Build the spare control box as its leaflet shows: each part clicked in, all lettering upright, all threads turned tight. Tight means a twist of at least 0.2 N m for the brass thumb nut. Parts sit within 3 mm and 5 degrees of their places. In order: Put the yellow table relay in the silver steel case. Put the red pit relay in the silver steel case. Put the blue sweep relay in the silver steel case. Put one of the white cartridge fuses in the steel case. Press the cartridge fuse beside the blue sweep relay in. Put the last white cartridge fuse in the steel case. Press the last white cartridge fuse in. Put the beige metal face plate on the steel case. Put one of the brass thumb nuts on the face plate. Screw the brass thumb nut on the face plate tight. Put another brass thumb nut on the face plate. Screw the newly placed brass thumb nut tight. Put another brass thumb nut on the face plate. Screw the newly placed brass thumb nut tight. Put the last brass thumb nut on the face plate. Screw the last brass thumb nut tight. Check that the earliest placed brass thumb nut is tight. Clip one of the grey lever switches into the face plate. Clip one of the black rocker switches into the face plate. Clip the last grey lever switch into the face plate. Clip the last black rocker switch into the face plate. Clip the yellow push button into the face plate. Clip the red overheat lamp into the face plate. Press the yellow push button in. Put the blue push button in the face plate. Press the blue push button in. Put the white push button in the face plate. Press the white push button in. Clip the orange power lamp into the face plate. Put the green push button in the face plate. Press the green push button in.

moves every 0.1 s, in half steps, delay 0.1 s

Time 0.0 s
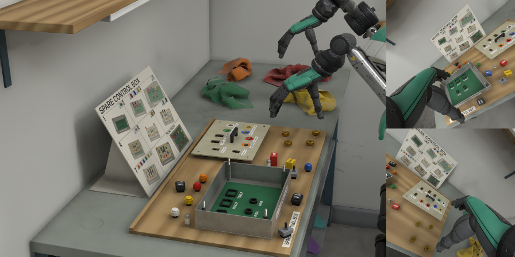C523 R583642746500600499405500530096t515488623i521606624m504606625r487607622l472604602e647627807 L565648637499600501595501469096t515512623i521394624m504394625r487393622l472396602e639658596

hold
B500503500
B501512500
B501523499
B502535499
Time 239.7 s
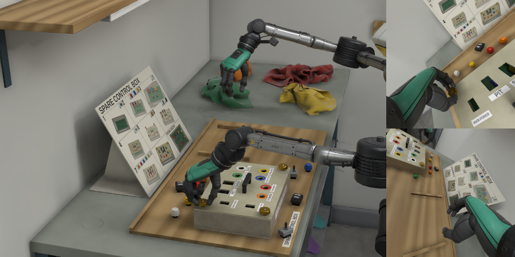C523 R533673757500600500422500437037t515521624i523572625m506573625r490540566l479539560e630648774 L501697611500600500591500458016t517468623i524437625m505438625r490460563l479461557e594646555

L500498500500548500500i498519493r500500497l500500498
L502498502500530500500t496471487m501513494r500500497l500500498
Lt494473488i497518493m501511495l500499498
Lt492475489i496517494r500499497l500499498
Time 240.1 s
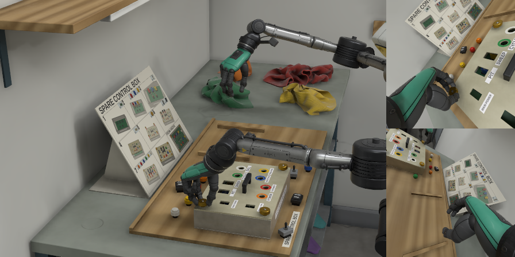C523 R533674757500600500422500437037t515521624i523572625m506573625r490540566l479539560e630648774 L501697611500600500572500430013t523467623i525437625m505440624r490460560l479460554e592647556

Lt491476490i497516494m501510495l500499498
L503498504500504500500t490477491m501509496l500499498
L503498504500518500500t489478491i498515495r499499499
L503498504500536500500t488478491
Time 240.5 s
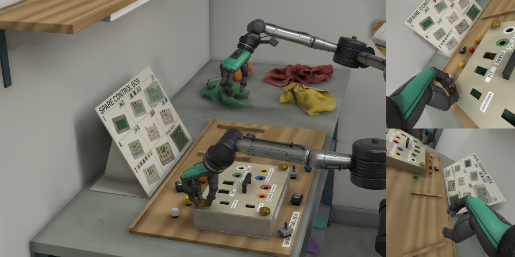C523 R533674757500600500422500437037t515521624i523572625m506573625r490540566l479539560e630648774 L501697611500600500571500429014t522467623i525437625m505440624r490459557l478459552e592647556

L502500502500546500500t488479491i497514495m501508496r500499499
L505498503500548500500t488479492r500498499e478496521
L505498503500532500500t487480492i497514495m501507497
Lt487479491
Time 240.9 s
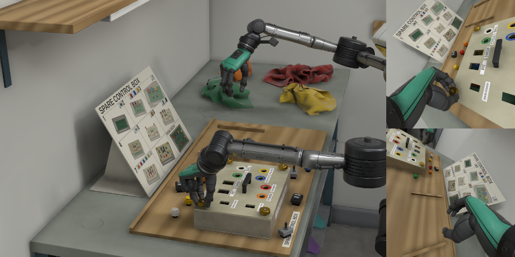C523 R533674757500600500422500437037t515521624i523572625m506573625r490540566l479539560e630649774 L501697611499600501548501412015t521468623i524436626m505440624r490458556l478458551e588647560

R502494500500500500500 Lt488476490m501509496
hold
R500500500 Lt489475489i498513495m500512495
hold
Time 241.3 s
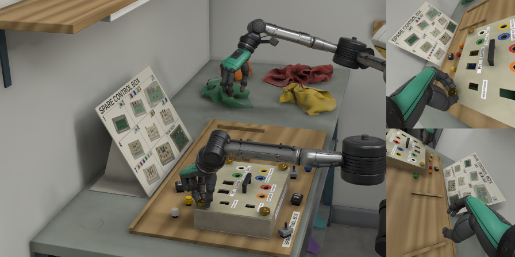C523 R533673757500600500422500437037t515521624i523572625m506573625r490540566l479539560e630649774 L501697612500600501543501410016t519468624i524438625m506438625r490457556l478458551e588647560

L500500498498508500500
L500500498500520500500t488474489i498514495
L500500498500528498500
L500500498500532500500t487474488
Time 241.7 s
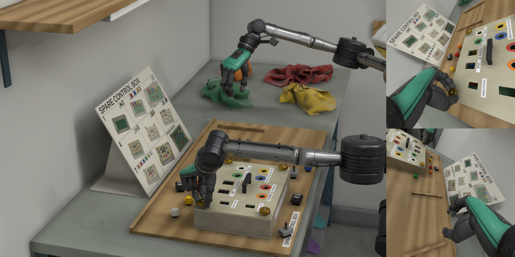C523 R533674757500600500422500437037t515521624i523572625m506573625r490540566l479539560e630649774 L502697612500600501538501408016t519468624i524438625m506438625r490457556l478458551e587647561

L498500498500526500500i498513495m500513494
Lt487475489i498511496
hold
hold
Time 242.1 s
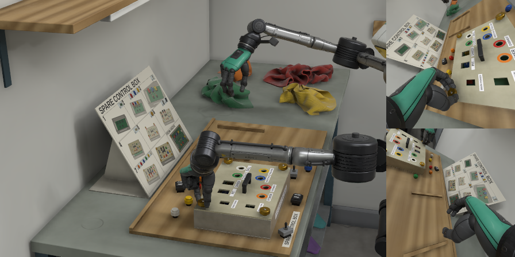C523 R534674757500600500422500437037t515521624i523572625m506573625r490540566l479539560e630649774 L502697612500600501523501403014t520468623i524440625m505438625r490457556l478458551e584648565

Lt493488496i499505498m501507497
Lt500500499i500501500m500501500
Lt500501500i500499500m500499500
Lt498502500i500499500m500498500
Lt497502500i500498500m500497500
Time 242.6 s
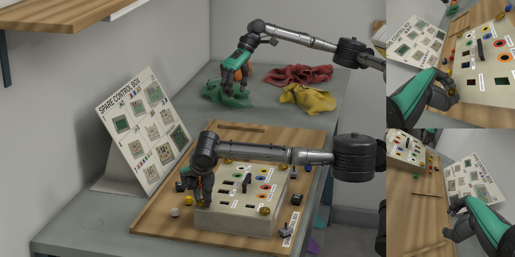C523 R533674757500600500422500437037t515521624i523572625m506573625r490540566l479539560e630649774 L502697612500600501522500403017t522469623i525438625m505437625r490457556l478458551e583647565

Lt497502500i500498500m500497500
Lt496509501i500491500m500491500r500502504l500501503
Lt495510501i499489500m501492500r500501503
Lt496506500m501495500r500502507l501502506
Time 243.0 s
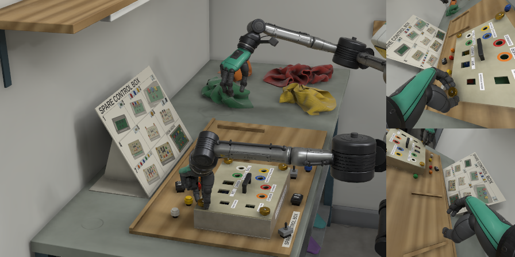C523 R533674757500600500422500437037t515521624i523572625m506573625r490540566l479539560e630649774 L501697611500600500522500402030t518475624i525432625m505430625r490458558l478459552e583647565

Lt498502500i499497500r500501504
Li500501500r500500504l500500503
Lr500500502l500500502
L500496500r500500502
L500492498
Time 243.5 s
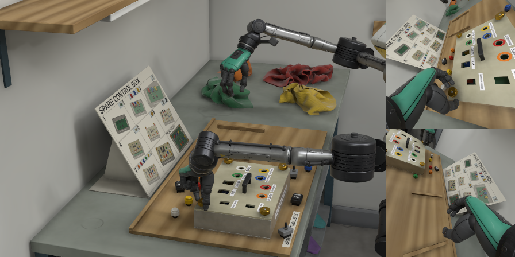C523 R533674757500600500422500437037t515521624i523572625m506573625r490540566l479539560e630649774 L501697611500600500522500402038t515480624i524427625m506427625r490459564l478460558e583647565

L500484498r500501501l501500501
L502478500r500501501
L502478500r500501501
L500482500
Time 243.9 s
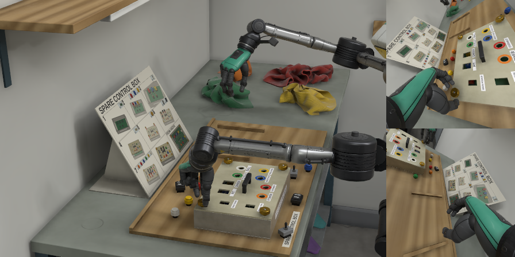C523 R533674757500600500422500437037t515521624i523572625m506573625r490540566l479539560e630649774 L501693611500600500522500402038t515480624i524427625m506427625r490460565l479461559e583647565

L500488500
L500494500
hold
hold
hold
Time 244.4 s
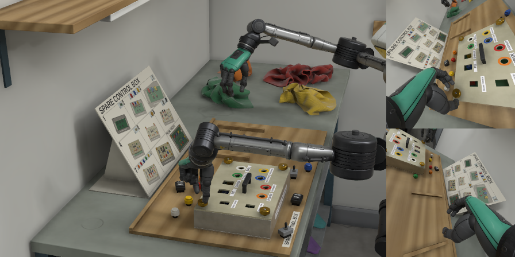C523 R533674757500600500422500437037t515521624i523572625m506573625r490540566l479539560e630649774 L501691611500600500522500402038t515480624i524427625m506427625r490460566l479461559e583646565

L510492508500494500500
L524484520500484500500
L547480540498464500500e546490454
Re502494500 L569482560498448500500e559492446
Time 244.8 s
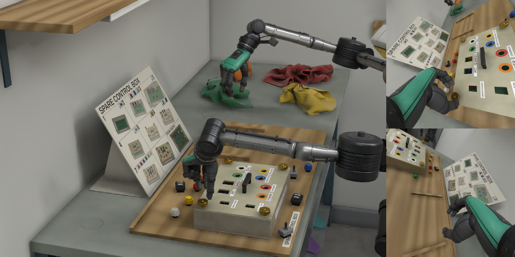C523 R533674757500600500422500437037t515521624i523572625m506573625r490540566l479539560e630649774 L505689614500600500531500405038t515480624i524427625m506427625r490460566l479461559e586646563

L582482574500440502500
L587488577502436500500
L585486579502434500500
L585490579502434500500
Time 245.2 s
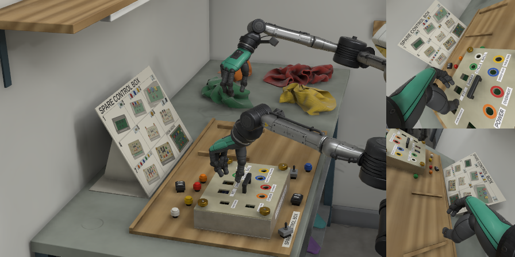C523 R533674757500600500422500437037t515521624i523572625m506573625r490540566l479539560e630648774 L522686629500600500570500428038t515480624i524427625m506427625r490460566l479461559e597645553

L587492579500434500500
L591494580500430498500e463452540
L592498582500428498500e448428565
L590504582500428500500e435418596
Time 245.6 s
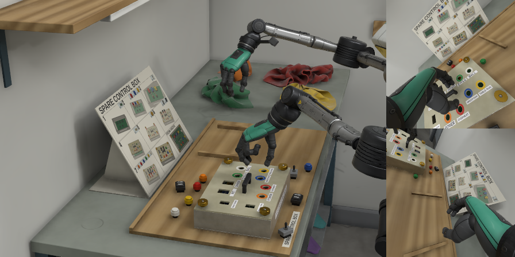C523 R533674757500600500422500437037t515521624i523572625m506573625r490540566l479539560e630648774 L542685646500600500596500472038t515480624i524427625m506427625r490460566l479461559e594640556

L582514574500434500500e437428612
L569524562500444498500e445446613
L547530540500462498500e462472585
L522526520502482498500e480492545
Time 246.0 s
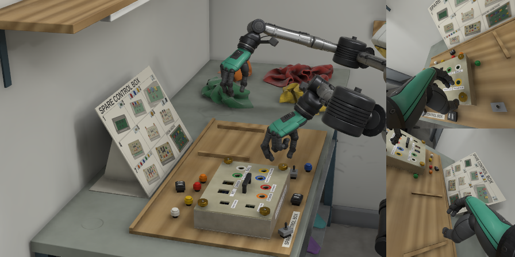C523 R533674757500600500422500437037t515521624i523572625m506573625r490540566l479539560e630648774 L558688661499600500599501516038t515480624i524427625m506427625r490460566l479461559e582625578

L507520505
L502508500
L500502500500500500500
hold
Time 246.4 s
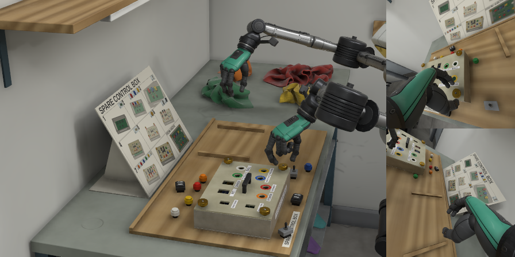C523 R533674757500600500422500437037t515521624i523572625m506573625r490540566l479539560e630648774 L560692662500600500598500521038t515480624i524427625m506427625r490460566l479461559e579624584

hold
L502502500
L502508500
L500512502
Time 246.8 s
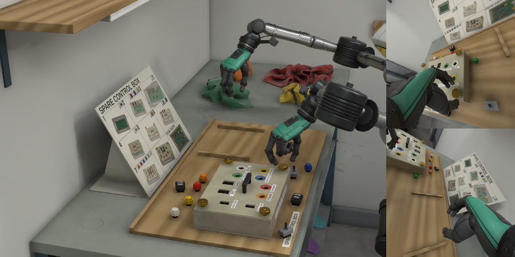C523 R533674757500600500422500437037t515521624i523572625m506573625r490540566l479539560e630648774 L560692662500600500598500521038t515480624i524427625m506427625r490460566l479461559e579625584

L500512502
L500512500
L502512500
L502510500
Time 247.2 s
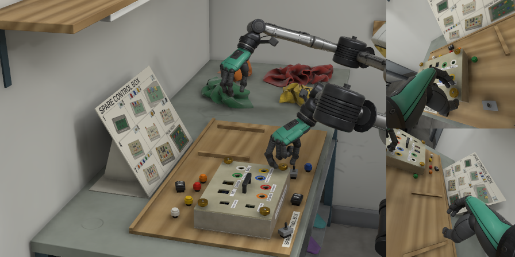C523 R533674757500600500422500437037t515521624i523572625m506573625r490540566l479539560e630648774 L560695662500600500598500521038t515480624i524427625m506427625r490460566l479461559e578626585

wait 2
Lm500501500
L500500500t500494500i500505500m500506500
L500502500t500488500i500511500m500512500
Lt499488500i500511500m500511500
